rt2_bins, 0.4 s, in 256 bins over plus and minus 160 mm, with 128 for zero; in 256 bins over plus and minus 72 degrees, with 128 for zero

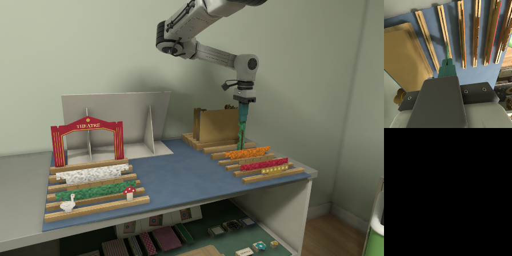R 508 -377 172, 0 0 -100, -89 46 0, 2. Base. Camera -15 637 427, 59 -76 -26, -78 -62 3

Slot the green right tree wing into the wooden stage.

0 132 128 198 128 128 134 255 128 128 128
